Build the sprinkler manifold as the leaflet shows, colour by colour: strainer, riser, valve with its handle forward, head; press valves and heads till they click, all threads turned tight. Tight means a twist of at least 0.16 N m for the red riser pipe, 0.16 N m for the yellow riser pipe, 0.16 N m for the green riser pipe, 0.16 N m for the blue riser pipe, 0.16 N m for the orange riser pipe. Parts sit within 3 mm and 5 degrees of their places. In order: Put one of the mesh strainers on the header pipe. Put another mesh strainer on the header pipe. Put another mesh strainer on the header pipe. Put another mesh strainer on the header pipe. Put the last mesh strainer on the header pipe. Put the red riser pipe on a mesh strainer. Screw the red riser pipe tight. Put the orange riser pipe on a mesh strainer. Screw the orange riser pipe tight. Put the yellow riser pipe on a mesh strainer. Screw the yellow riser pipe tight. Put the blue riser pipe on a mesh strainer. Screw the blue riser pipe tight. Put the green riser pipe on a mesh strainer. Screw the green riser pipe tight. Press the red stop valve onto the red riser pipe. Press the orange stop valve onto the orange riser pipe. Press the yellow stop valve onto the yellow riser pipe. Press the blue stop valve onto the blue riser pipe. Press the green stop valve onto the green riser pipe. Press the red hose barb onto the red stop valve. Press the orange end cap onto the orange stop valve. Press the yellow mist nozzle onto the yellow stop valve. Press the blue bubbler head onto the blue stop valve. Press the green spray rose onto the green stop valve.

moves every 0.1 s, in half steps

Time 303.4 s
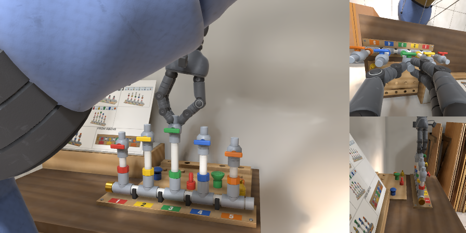C508 R504520427481598502405481525006t500488676i515516677m485517678e581419334

R499524498
R499520498
hold
hold
R500512500
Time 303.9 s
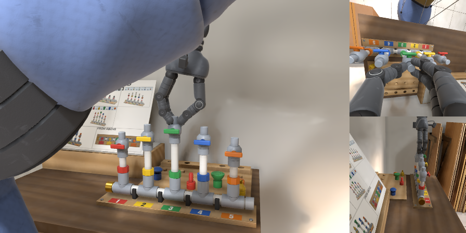C508 R504520427481598503405481525006t500488675i515516677m485518678e581419334

R500504500
R497494500
R497488500
R497488500
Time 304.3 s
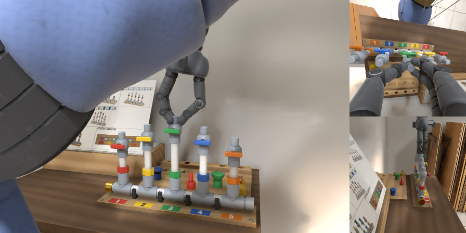C508 R505520427482598502405482525006t500488676i515516678m485517679e580419334

hold
hold
hold
R497490500500500500500
hold
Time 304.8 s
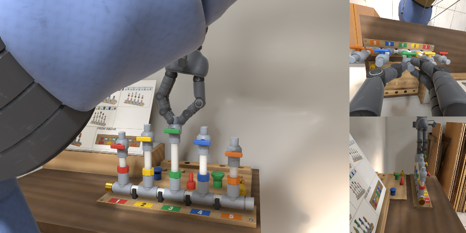C508 R505520427482598502405482525006t500488676i515515678m485517679e580418334

hold
Rt500509496i500493497m500492497
Rt500501500i500499500m500499500
Rt500499500i500502500m500501500
Rt500498500i500503500m500503500
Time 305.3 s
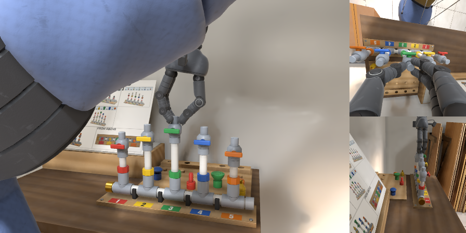C508 R505519427482598502405482525010t500486677i515517678m485519679e580418334

R499494498t500497499i500504499m500504499
Rt500490499i500508499m500507499
Rt500482500i500517500m500516499
Rt500483500i500517500m500514499
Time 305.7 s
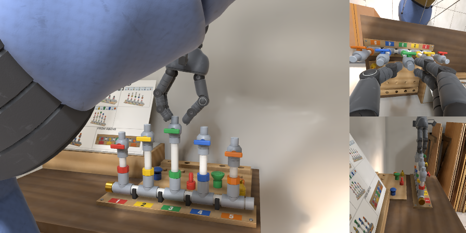C508 R505519427482598502405482525035t500472677i515529678m485530678e580418334

Rt500489500i500509500m500508499
Rt500495500i500502500
Rm500499500
hold
R497488500
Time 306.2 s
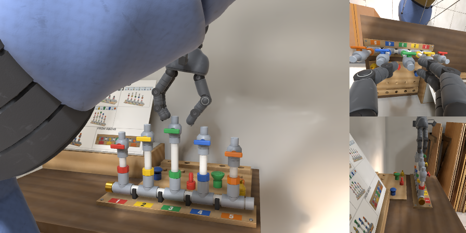C508 R505519427482598502405482525047t500465676i515534678m485534678e580418334

R497472500
R501466514
R511474542499500496500e479480521
R523494563498498494500e474482545
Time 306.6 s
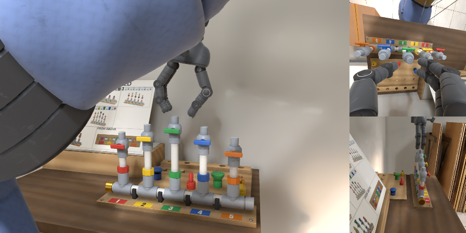C508 R506513431483599502405483525047t500465676i515534678m485534678e577415336

R528518577500496493500e478496560
R527544572501496492500e484510565
R521568554501498492500e489522561
R513582538501498492500
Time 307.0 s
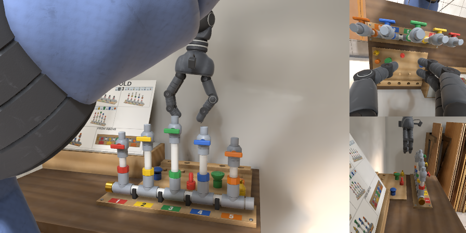C508 R513523446488599500403488523047t500465676i515534678m485534678e573415350

R507590522502496489500
R502594513502496489500e502538549
R500598507501496492500e504540545
R498590504502498493500e506542538
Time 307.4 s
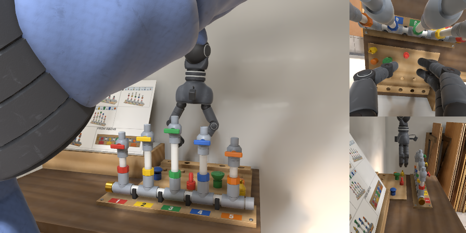C508 R515544450494600499402495520047t500465676i515534678m485534678e572423361

R498574501501498494500e507538532
R497554500e507532522
R496534498502500499500
R498518497
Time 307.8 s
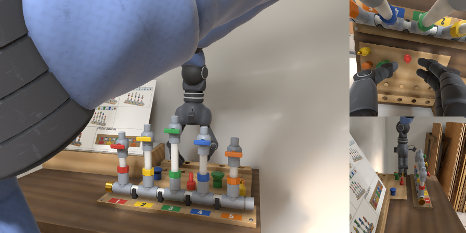C508 R515557451497600499402497519047t500465676i515534678m485534678e573429367

R499510498
hold
R497500500
hold
hold
